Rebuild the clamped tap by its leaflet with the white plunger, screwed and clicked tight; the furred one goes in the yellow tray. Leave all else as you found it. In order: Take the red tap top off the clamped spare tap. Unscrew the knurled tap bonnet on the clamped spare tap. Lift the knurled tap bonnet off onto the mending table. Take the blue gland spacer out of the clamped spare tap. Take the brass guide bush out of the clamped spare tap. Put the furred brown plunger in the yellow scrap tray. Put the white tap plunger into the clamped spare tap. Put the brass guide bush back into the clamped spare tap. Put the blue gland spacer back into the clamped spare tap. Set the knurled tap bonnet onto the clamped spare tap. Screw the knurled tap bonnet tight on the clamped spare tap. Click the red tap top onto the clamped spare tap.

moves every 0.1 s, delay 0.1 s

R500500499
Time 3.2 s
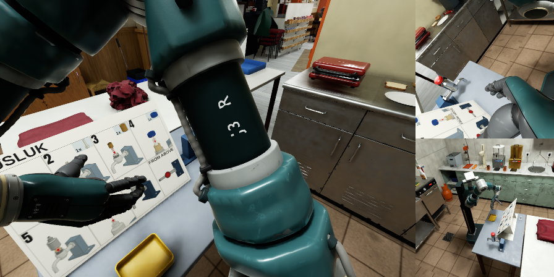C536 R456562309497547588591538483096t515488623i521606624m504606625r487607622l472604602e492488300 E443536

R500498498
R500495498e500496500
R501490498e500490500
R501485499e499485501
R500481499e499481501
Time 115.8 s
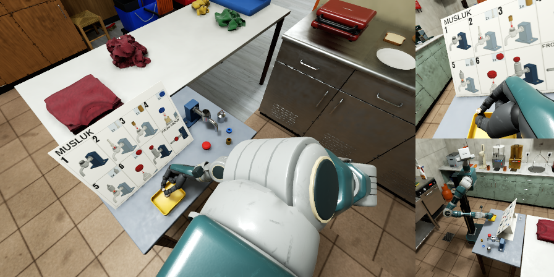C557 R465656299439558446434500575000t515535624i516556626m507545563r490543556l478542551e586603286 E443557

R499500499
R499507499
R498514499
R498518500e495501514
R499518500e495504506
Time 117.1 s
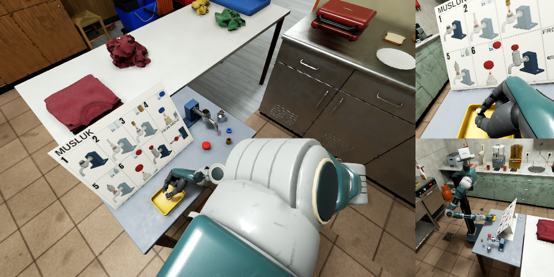C557 R465666299439558446434500575000t516535624i516556626m507545563r490543556l478542551e583606287 E443557

Rt500499500i500501500
Rt500498500i500501500
Rt500498500i500502499
Rt500498499i499503499
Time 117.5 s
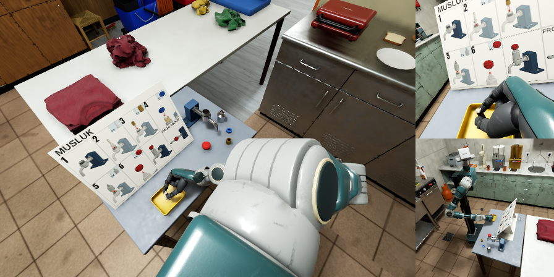C557 R465666299439558446434500575003t516533625i516557626m507545563r490543556l478542551e583606287 E443557

Rt500492499i499510499m500498503r500498504l500499501
Rt500493500m500498504l501498505
Rt500496500m500499507r500498507l500499504
Ri500502500l500499503
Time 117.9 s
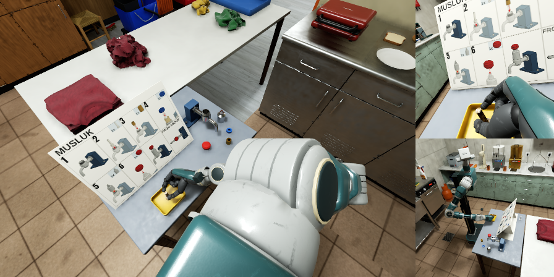C557 R465666299439558446434500575012t516527624i515565625m507543566r490541558l478540553e583606287 E443557

R503495503r500500504l500500502
R509486508m499500502r500500502
R514477515500501500500m499500502r500500502l500500502
R516472522500504500500m500500502r500500502
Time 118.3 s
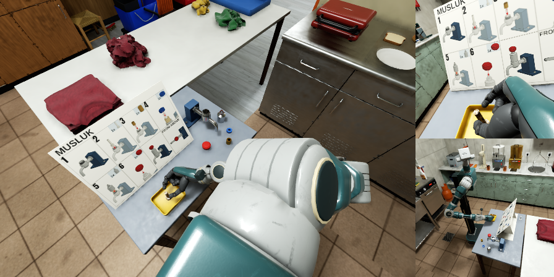C557 R468662302439558446434500575014t516527624i515568625m506543571r490541564l478540557e587601289 E443557

R515469529500509499500m500500502l500500502e516477503
R511468535500514499500m500500502e511491483
R508467539500517499500m500501502l501500501e503509463
R507467540500518499500
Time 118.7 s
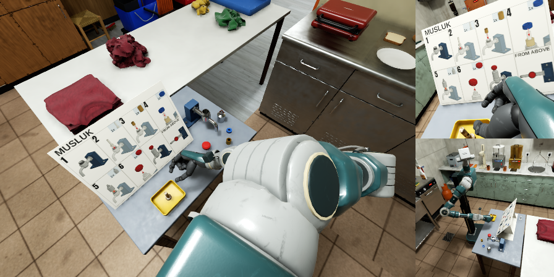C557 R474649316432559456446501584014t516527624i515568625m506543573r490541566l478540559e591598282 E443557

R508468542500519498500
R509469543500519498500l500499501
R509469542500519498500
R508468542501518498500
